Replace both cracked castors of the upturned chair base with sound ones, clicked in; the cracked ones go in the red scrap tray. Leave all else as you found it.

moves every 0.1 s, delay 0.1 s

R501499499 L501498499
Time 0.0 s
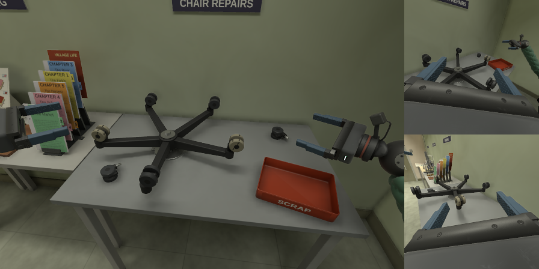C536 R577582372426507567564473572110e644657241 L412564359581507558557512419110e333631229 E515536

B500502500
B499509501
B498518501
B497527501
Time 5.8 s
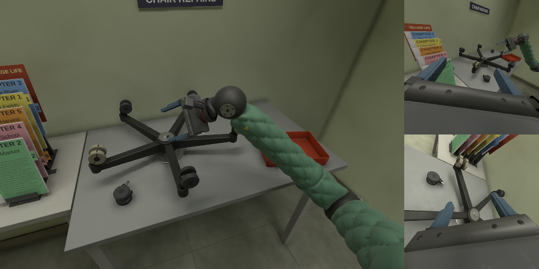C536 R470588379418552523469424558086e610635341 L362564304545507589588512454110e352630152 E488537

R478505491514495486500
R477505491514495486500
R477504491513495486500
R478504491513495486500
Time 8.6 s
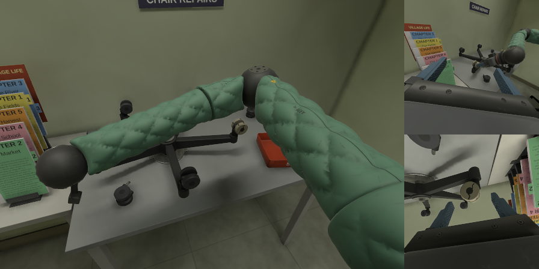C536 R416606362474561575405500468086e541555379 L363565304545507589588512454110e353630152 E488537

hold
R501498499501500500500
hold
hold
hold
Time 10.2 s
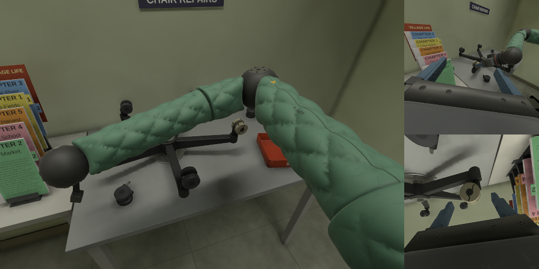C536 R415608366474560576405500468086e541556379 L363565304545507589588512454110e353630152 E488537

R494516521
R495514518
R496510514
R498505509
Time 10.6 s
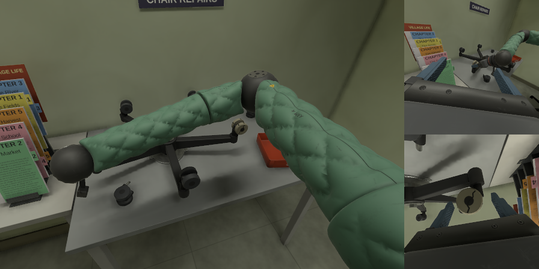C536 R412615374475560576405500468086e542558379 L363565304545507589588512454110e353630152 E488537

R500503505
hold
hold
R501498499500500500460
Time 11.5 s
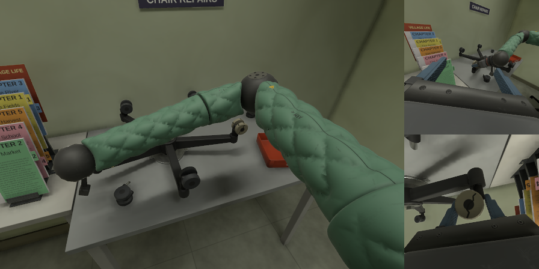C536 R412616375474560576405500468058e542559379 L363565304545507589588512454110e353630152 E488537

R501498499500500501490
R501497500500500500490
R501496500
R501493499
R501489499
R501486499
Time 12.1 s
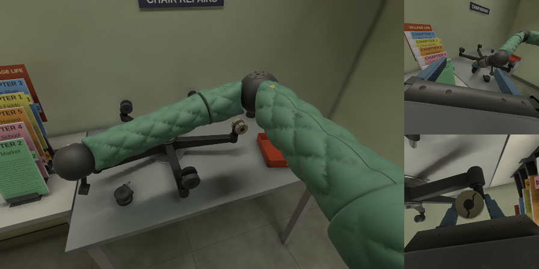C536 R412614375474560576405500468057e542558379 L363564304545507589588512454110e353630152 E488537

R501485499e499499500
R501484500e499498500
R501486500
R501489500
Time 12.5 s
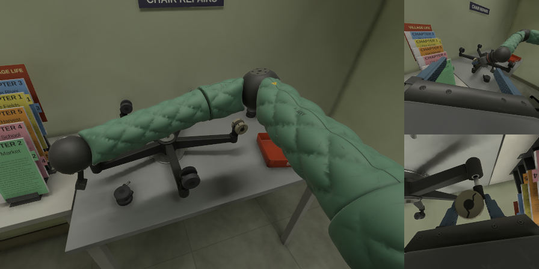C536 R412608375474560576405500468057e542555379 L363564304545507589588512454110e352630152 E488537

R501492499
hold
hold
hold
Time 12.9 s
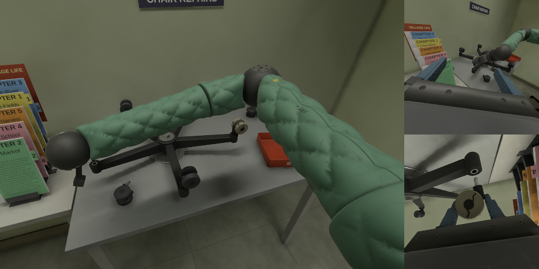C536 R412606375474560576405500468057e542554379 L363564304545507589588512454110e352630152 E488537

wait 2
R505494499499501502500
R509488500498503503500
R516478503496506505500
R522470504494509507500
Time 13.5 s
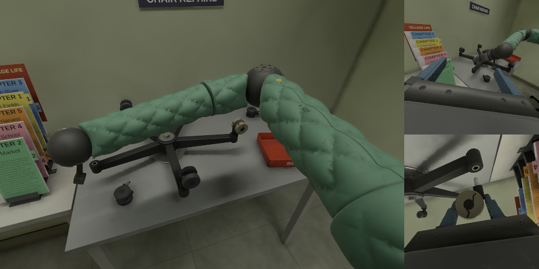C536 R415602376475562575404496472057e546554379 L363564304545507589588512454110e353630152 E488537

R530464506492512510500
R536463507491513511500
R542465509491514511500
R546467510491514512500e542506500
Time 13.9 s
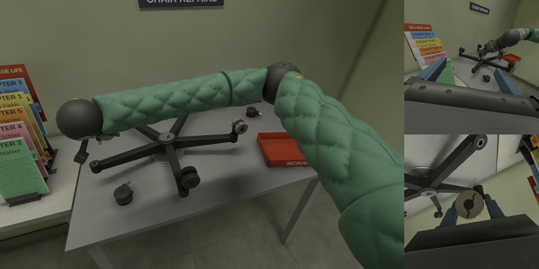C536 R429588379479567571403479491057e560552380 L363564304545507589588512454110e352630152 E488537

R548473510491514511500e542509498
R549478511491514511500e544511496 Le499498501
R550481511491514511500
R552485511491514511500
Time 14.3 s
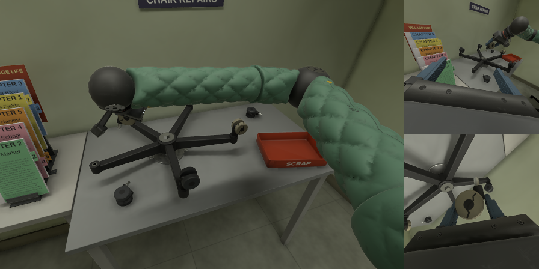C536 R449579384481573565408463514057e580556378 L363564304545507589588512454110e353630152 E488537

R554486511491514512500
R553489511491514511500
R553492511491514511500
R554494511491514511500
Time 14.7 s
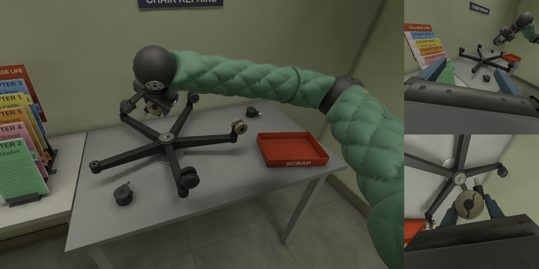C536 R470575389481578559420452537057e602561373 L362564304545507589588512454110e352630152 E488537

R553497511491514511500
R554499512491514511500
R554501512491514512500
R555503512490514512500
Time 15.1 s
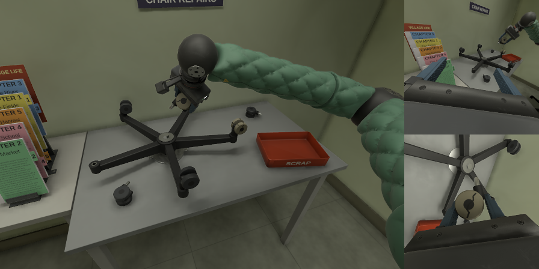C536 R492575394479582552438447558057e624566363 L362564304545507589588512454110e352630152 E488537

R554505512490513511500
R554506512491514511500
R552508511491514511500
R552510511491514511500
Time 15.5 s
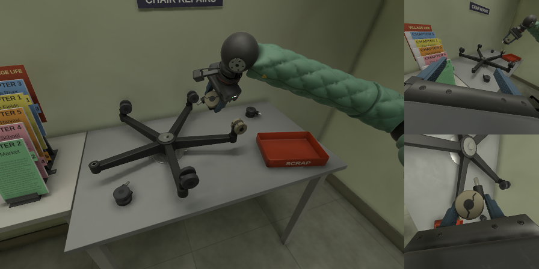C536 R514578399474585545460448576057e644570348 L362564304545507589588512454110e352630152 E488537

R552512511491514511500
R551513511491513512500
R552516511491514512500
R550518511491514511500
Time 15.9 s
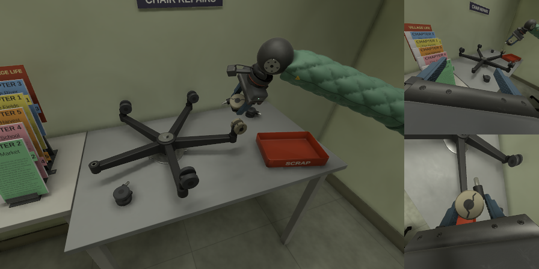C536 R535584404468586539485454588057e661572331 L362564304545507589588512454110e351630152 E488537

R549520511491514511500
R548523511491514512500 L500499499
R547525510491514512500
R545527509491514511500
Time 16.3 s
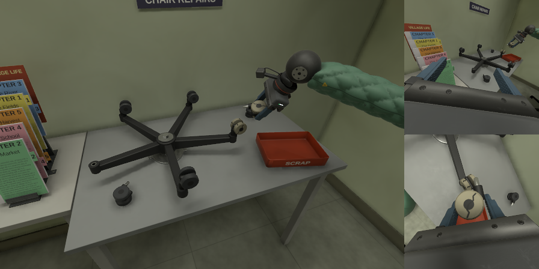C536 R554594409461585535510466594057e673571315 L361564304545507589588512454110e351630152 E488537

R543530510491514511500
R539533509491513511500
R536537508491514512500
R532538507491513511500
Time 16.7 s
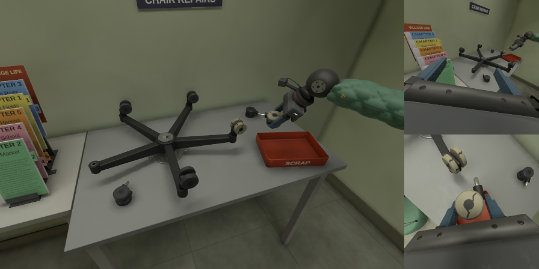C536 R571608413454583532533483593057e680569302 L361564304545507589588512454110e351630152 E488537

R528537506492512510500
R522533505493511508500
R514523502495508506500
R508513501497505504500
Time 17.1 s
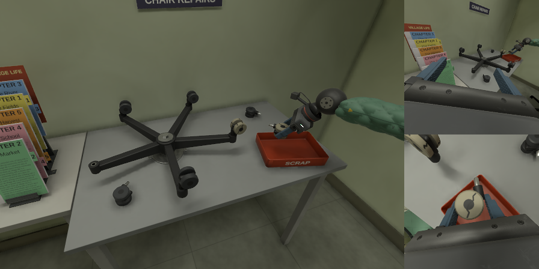C536 R580622415449580531548497588057e682569297 L361564305545507589588512454110e351630152 E488537

R504505500
hold
hold
R499498499
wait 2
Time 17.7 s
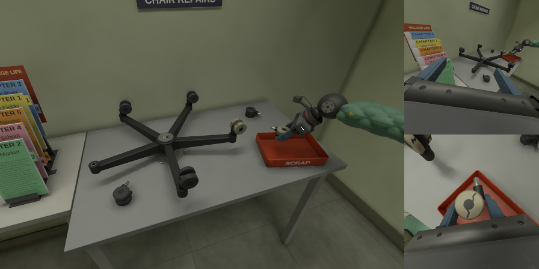C536 R581624416448580531550499587057e683569296 L361564305545507589588512454110e351630152 E488537

hold
hold
R498497499
hold
R498498499
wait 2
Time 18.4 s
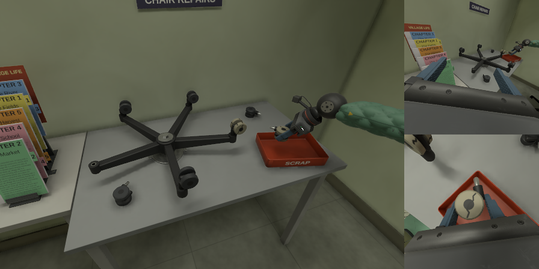C536 R581624416448580531550499587057e683569297 L361564305545507589588512454110e351630152 E488537

R500502499
R500508499
R500517499e498503504
R500525499
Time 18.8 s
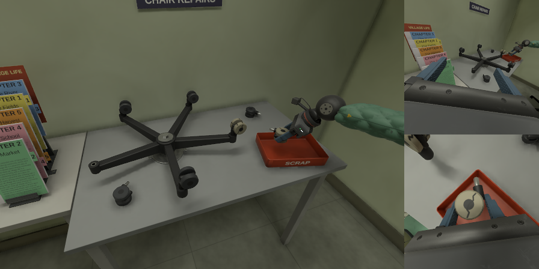C536 R581628416448580531550499587057e682569297 L361564305545507589588512454110e351630152 E488537

R500530499500501500500
R500531499
R501525499
R501517499
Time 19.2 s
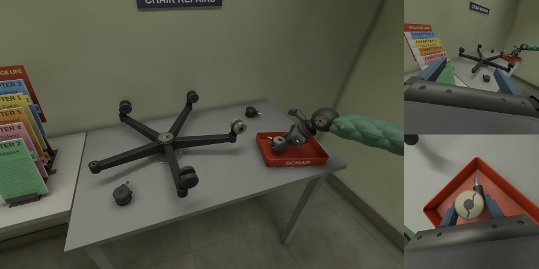C536 R581640416448580531551499586057e681572298 L361564304545507589588512454110e351630152 E488537

R500509499
R499503499500500500515
R499500499
hold
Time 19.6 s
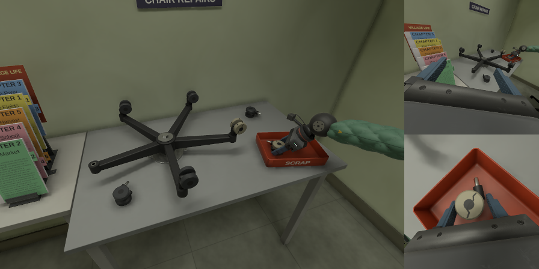C536 R581644416448580531551499586072e681574298 L361564304545507589588512454110e351630152 E488537

hold
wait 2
R500494499
R500489499
R499481499
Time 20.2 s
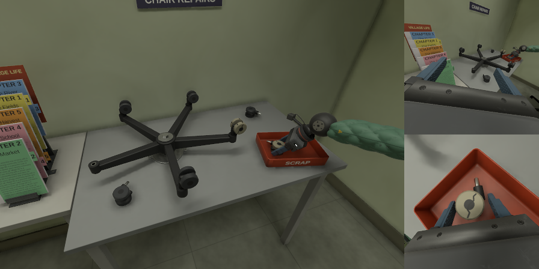C536 R581642416448580531551499586072e681573298 L361564305545507589588512454110e351630152 E488537

R497473498500501500514
R493464496500503500500
R487459493500505500500
R477458490499508500500
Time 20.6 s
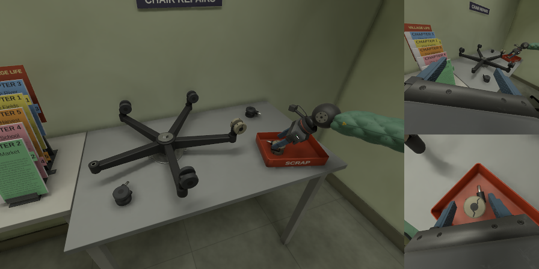C536 R578629415449580533554500584086e682570297 L361564305545507589588512454110e351630152 E488537

R468458486499510499500
R461463483499512499500
R457466481499513500500
R453471480499513500500e487509525
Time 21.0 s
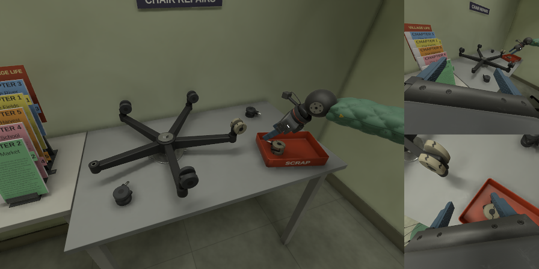C536 R563614408456581539567500574086e680570302 L361564305545507589588512454110e351630152 E488537

R451475479498513500500e483512531
R450479478498513500500e478515536
R449482477498513500500
R448484476499513500500
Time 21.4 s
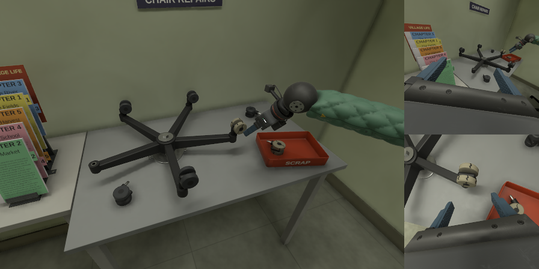C536 R543605400464582545580502560086e672576315 L361564305545507589588512454110e351630152 E488537

R450487477499513500500
R448489476499513500500
R449492476499513499500e450519552
R448493476498513499500e444517553
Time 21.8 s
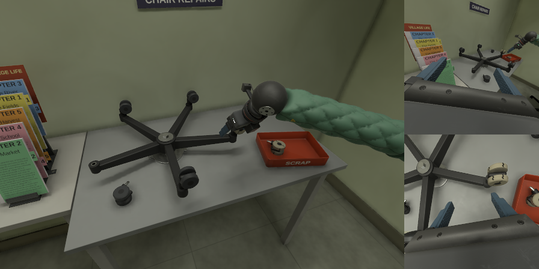C536 R522601390474583550590502544086e655584335 L362564304545507589588512454110e351630152 E488537

R448495475498513500500e437516551
R448497475498513500500
R449498476499513500500
R448500475499513500500e428506542
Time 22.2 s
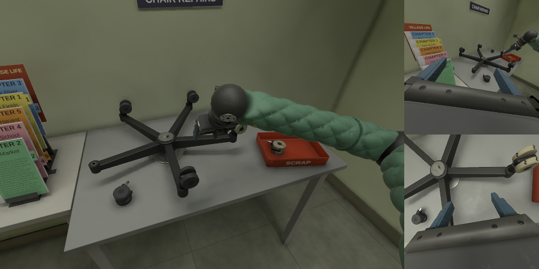C536 R500600380484584552596502527086e629591355 L362564304545507589588512454110e352630152 E488537

R449502475499513500500e432482541
R450504475499513499500e436462540
R451506476498513499500e434455536
R451507476498513500500e432456530
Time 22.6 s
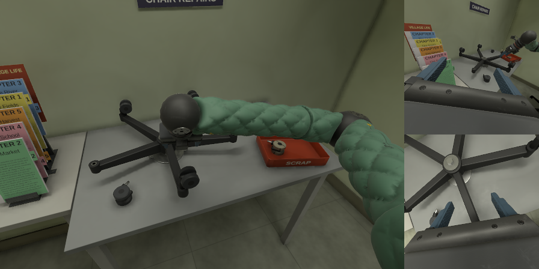C536 R479602370495585553600501508086e602579371 L362564304545507589588512454110e352630152 E488537

R450510475498513500500e430453526
R451512475498513500500e427453519
R452515476498513500500e426453513
R453518476498513501500e428456508
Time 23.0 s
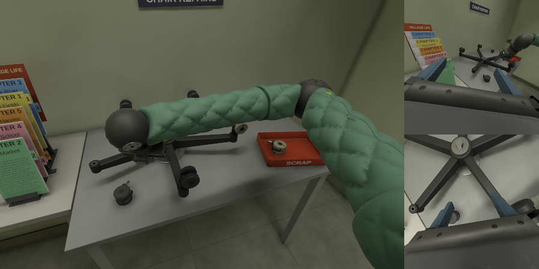C536 R458608361505586551599501488086e572559379 L362564304545507589588512454110e352630152 E488537

R454522476498513500500e426457502
R457525478499512500500e429460497
R460530479499512500500e431478493
R466530483498511501500e443501492
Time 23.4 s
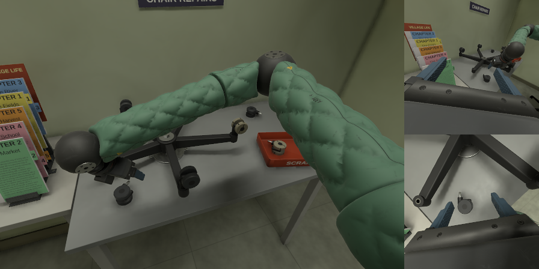C536 R440619352515586548596500471086e543544379 L363564304545507589588512454110e353630152 E488537

R474528486498510501500
R483521491499507500500
R491513493499504500500
R496505496
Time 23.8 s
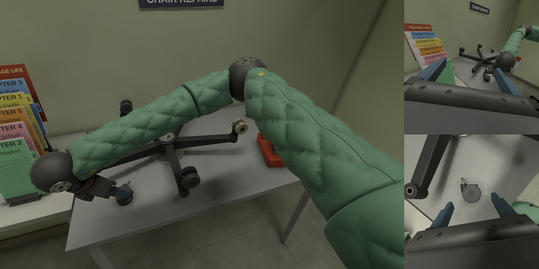C536 R432629348520587544592499460086e531550377 L363564304545507589588512454110e353630152 E488537

hold
hold
hold
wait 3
R503499500
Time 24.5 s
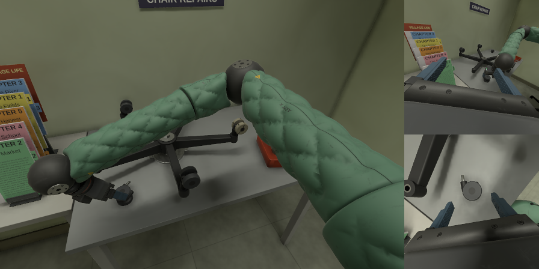C536 R431629348520588544592500460086e530550377 L363564304545507589588512454110e353630152 E488537

hold
hold
R501499499
hold
hold
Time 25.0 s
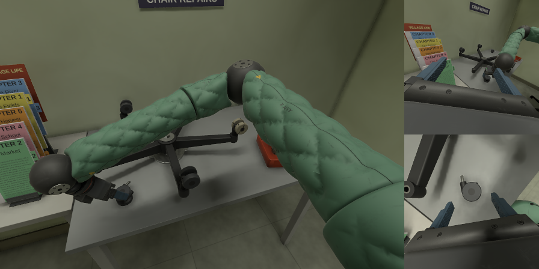C536 R431629348520588544592500460086e531550377 L363564304545507589588512454110e353630152 E488537

R502501500
R503505502
R504511505
R504517509
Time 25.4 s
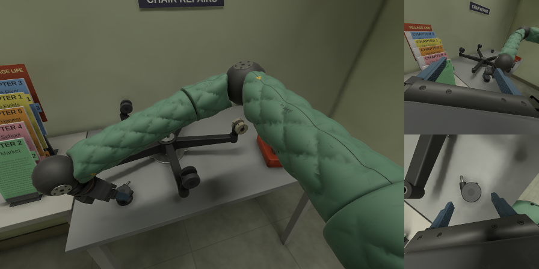C536 R432632349520588544592499460086e532552377 L363564304545507589588512454110e353630152 E488537

R505522511
R506524512501501500500
R506521511
R505517508
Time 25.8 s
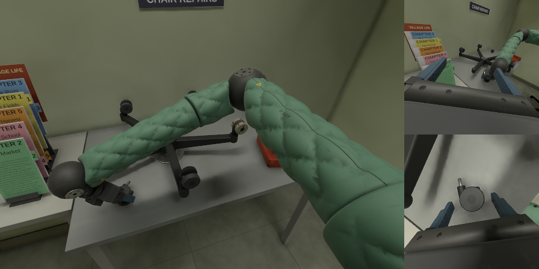C536 R434642354520587544591500459086e534557377 L363564304545507589588512454110e353630152 E488537

R504510505
R503505503
hold
hold
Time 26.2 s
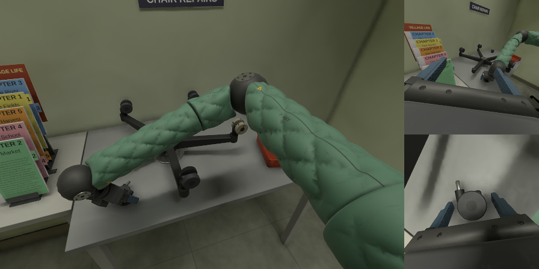C536 R435645355520587545591500459086e535559378 L363564304545507589588512454110e353630152 E488537

R501499499500500500460
R501499499500500500460
R501499499500500500460
R501498499500500501460
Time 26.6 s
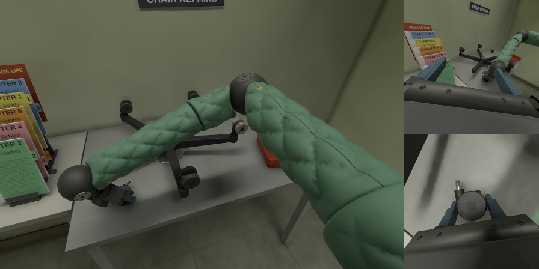C536 R435645355520587544591500459058e535559378 L363564304545507589588512454110e353630152 E488537

R501498500500500501490
R501498500500500500490
R501498499500500500490
hold
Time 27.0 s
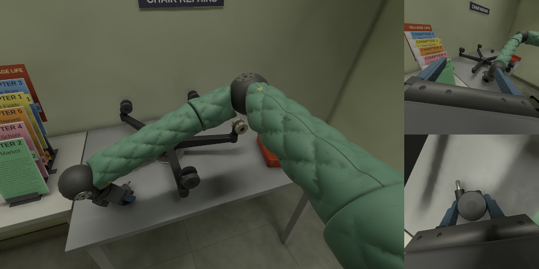C536 R435645355520587544591500459058e535559378 L363564304545507589588512454110e353630152 E488537

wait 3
R501496499500499499500
R501492499500498498500
R501487500500497496500
R501483500500494494500
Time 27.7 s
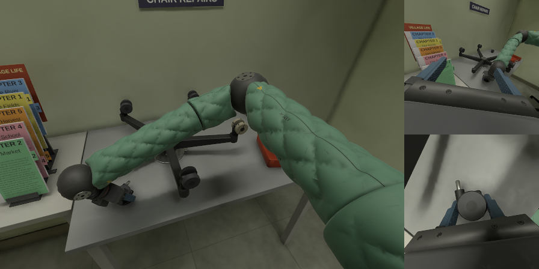C536 R435644355521587545592498461058e534557378 L363564304545507589588512454110e353630152 E488537

R500480501500491490500e486479497 Le497499502
R500479500500489488500e482472496
R500478501500487486500e475459492
R501479501499486485500e474456490
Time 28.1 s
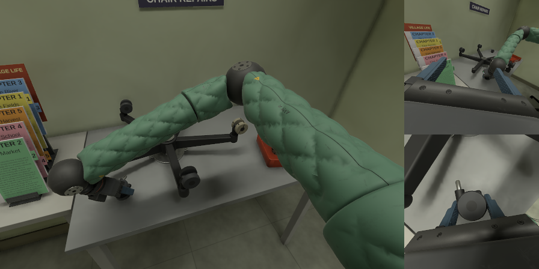C536 R435636356527584547595485473058e528545376 L363564304545507589588512454110e352630152 E488537

R501479501499486485500e477465490
R501478501500487485500e480473491
R500480501500486485500e475463486
R499479502500486485500e473459483
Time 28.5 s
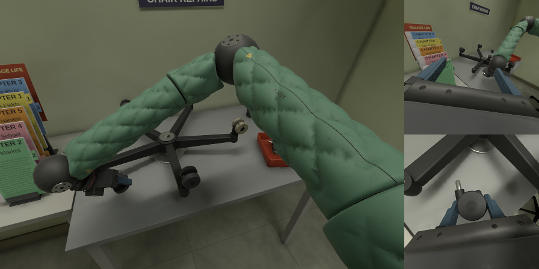C536 R435628357535577553593463493058e520529371 L363564304545507589588512454110e352630152 E488537

R499479502500487486500e478469485
R499479502499487485500e482479488
R499480502499487485500
R499479502500486485500
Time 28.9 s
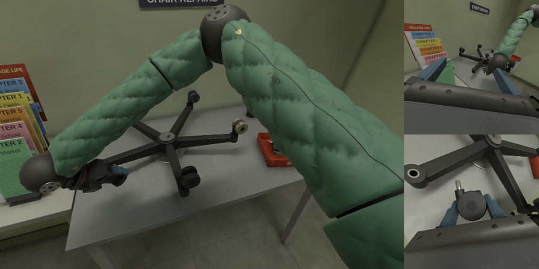C536 R434620358539570559583445511058e513517366 L363564304545507589588512454110e353629152 E488537

R499479502500486486500
R498479502500486486500
R497479502500486485500
R497479502500486485500
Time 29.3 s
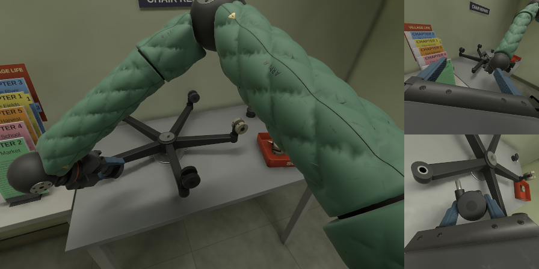C536 R433612359540562567565429526058e509508361 L363564304545507589588512454110e353630152 E488537

R497480502499487485500
R497480503499487486500
R496479503500486485500
R496480503500486486500
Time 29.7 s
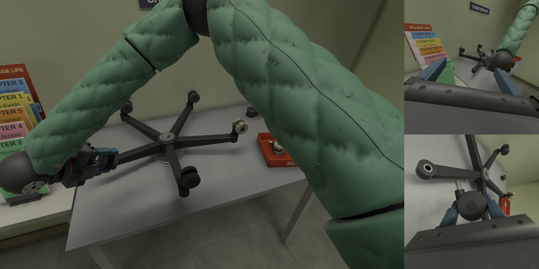C536 R431605361539554574543418538058e506500357 L363564304545507589588512454110e353629152 E488537

R495480502500486485500
R495480503500486486500
R495480503500486485500
R495481504499487485500
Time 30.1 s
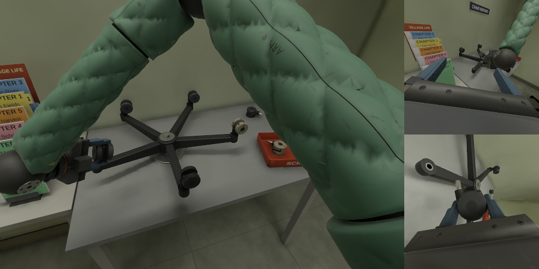C536 R429597362534546582515411544058e504492351 L363564304545507589588512454110e353629152 E488537

R494481504499487486500
R493481503500487486500
R492481503500486486500
R492482503500486486500e498491493
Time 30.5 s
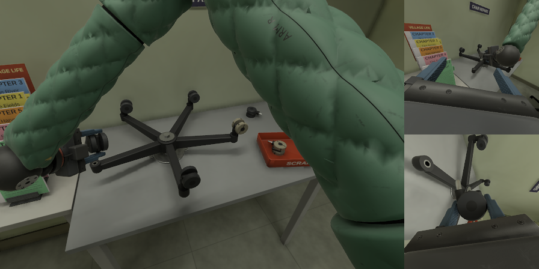C536 R425590364527540587488411545058e503485346 L363564304545507589588512454110e352629152 E488537

R491482504499486485500e501493495
R491483505499486485500
R489484506500486485500
R488485505500486486500
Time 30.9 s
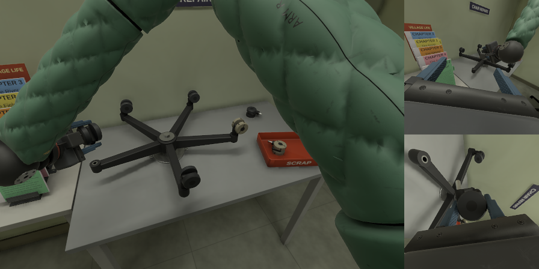C536 R421583366517537591460418541058e504479343 L363564304545507589588512454110e352629152 E488537

R487489505500486486500
R486491506500486485500
R486496506499486485500e495501499
R486501506499486486500e501513512
